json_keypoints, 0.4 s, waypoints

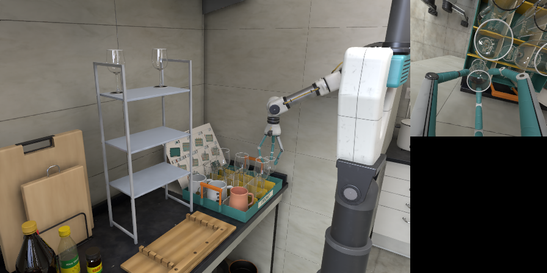R 504 -498 155, 0 1 -100, 98 -20 0, 53, tips 0 -32 199, 29 16 199, -28 17 199. Base. Camera -143 823 746, 60 -74 -31, -77 -63 1
{"arm": {"points": [504.6, -499.4, 274.6, 468.9, -491.1, 154.8, 539.9, -505.9, 154.5], "thumb": [0.0, -31.9, 199.0], "index": [28.9, 16.4, 199.2], "middle": [-28.2, 17.1, 199.5]}, "base": [0.0, 0.0, 0.000]}

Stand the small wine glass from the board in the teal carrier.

{"arm": {"points": [503.7, -498.9, 263.8, 476.3, -492.5, 143.6, 533.0, -504.3, 144.0], "thumb": [0.0, -24.9, 198.0], "index": [17.9, 11.4, 197.2], "middle": [-17.2, 11.1, 197.4]}, "base": [-0.1, 0.0, 0.000]}
